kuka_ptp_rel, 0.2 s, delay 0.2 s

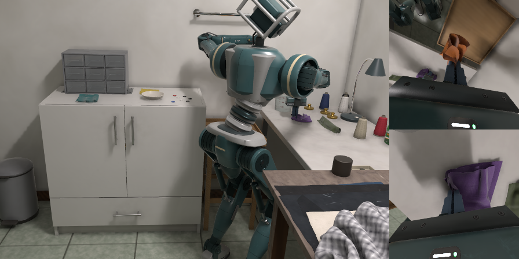R joints 80 -12 -105 44 89 -75 10, 524 79 774, 4 -4 -100, 74 -67 6, 3. L joints 113 67 -99 124 -76 95 33, 359 270 999, 0 0 -100, 39 92 1, 3. Torso joints 347. Base. Camera -1255 -1013 1416, 63 69 -35, 75 -66 4

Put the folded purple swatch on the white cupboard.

R: PTP_REL {A1 0.51, A2 0.34, A3 0.44, A4 0.54, A5 0.26, A6 -0.58, A7 0.00}
R: GRIP(0.9)
L: PTP_REL {A1 0.03, A2 0.03, A3 0.02, A4 0.08, A5 0.01, A6 0.01, A7 0.05}
L: GRIP(1.9)
